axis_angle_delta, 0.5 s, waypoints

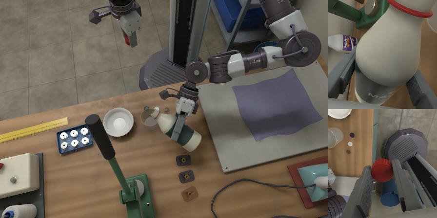R 420 44 271, 0 0 -100, -43 -90 0, 32. L 571 302 103, 81 13 -57, -50 -32 -80, 70. Camera 758 383 841, -31 -20 -93, -52 85 -1

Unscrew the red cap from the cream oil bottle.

right position: 0.0 0.0 0.0; gripper: 1.9
left position: 0.0 0.3 -0.6; rotation: 1.00 -0.06 0.05 7.8; gripper: 5.7
